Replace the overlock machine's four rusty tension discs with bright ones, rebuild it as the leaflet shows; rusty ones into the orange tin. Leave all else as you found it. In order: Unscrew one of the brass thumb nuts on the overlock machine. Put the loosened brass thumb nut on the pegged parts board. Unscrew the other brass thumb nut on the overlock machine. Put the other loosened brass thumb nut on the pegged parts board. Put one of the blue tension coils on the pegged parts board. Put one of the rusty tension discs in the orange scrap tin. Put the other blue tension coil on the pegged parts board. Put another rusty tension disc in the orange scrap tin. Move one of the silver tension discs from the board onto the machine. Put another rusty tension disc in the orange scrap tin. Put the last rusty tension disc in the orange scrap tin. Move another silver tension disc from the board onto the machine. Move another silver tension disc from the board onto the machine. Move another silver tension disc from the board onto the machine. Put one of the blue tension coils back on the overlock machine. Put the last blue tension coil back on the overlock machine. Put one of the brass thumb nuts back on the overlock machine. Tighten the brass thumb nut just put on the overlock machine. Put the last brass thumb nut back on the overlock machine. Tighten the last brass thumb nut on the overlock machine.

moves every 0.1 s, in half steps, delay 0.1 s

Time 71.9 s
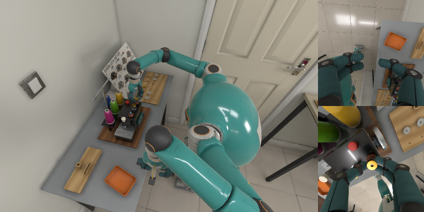C549 R470681424500600500568500573017t500483646i512517647m488517647e512638483 L503650302500600500402500522030t500524629i512477631m488477631e562613261

R500500500500562500500t500497499i500504499m500503499
R499500502500592500500t500496500i500505500m500504500
R499500502500606500500i500504500
R501500503499610502500i500501500m500502500e504492506
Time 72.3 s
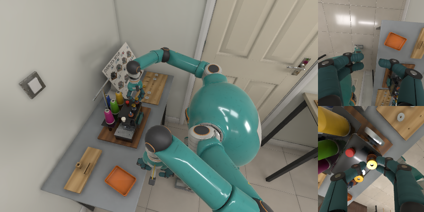C549 R470681424501600500592499539024t500479645i512521646m488520647e512639483 L503650302500600500402500522030t500524629i512477631m488477631e562613261

R501500503499608502500
R501500503500608500500t500499500
R501500503500608500500e502492501
R501500503500610500500
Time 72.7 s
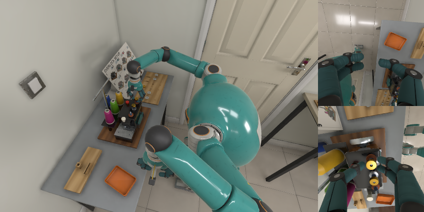C549 R470681424500600500591500459027t500478646i512522647m488522647e513638484 L503650302500600500402500522030t500524629i512477631m488477631e562614261

R501500503500610500500
R502502501500610500500e502490501
R502500501500610500500
R500498500499608502500
